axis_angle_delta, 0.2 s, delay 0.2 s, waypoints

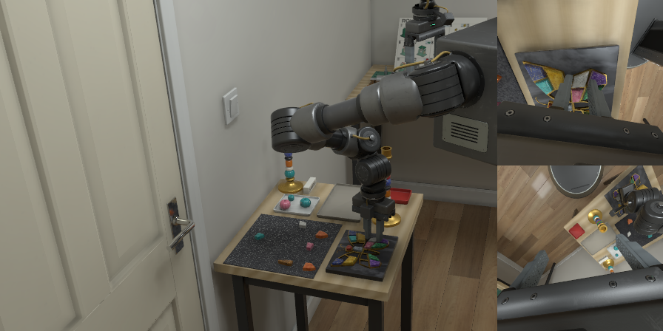R 315 -32 484, 0 0 -100, 0 100 0, 110. L 310 185 34, 0 0 -100, -98 -18 0, 26. Camera -698 1339 989, 73 -54 -42, -62 -78 -9

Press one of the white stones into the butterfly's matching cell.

right position: 0.0 0.0 0.0; rotation: -0.05 0.02 1.00 0.1
left position: 1.5 0.2 0.7; rotation: 0.37 -0.91 -0.15 0.1
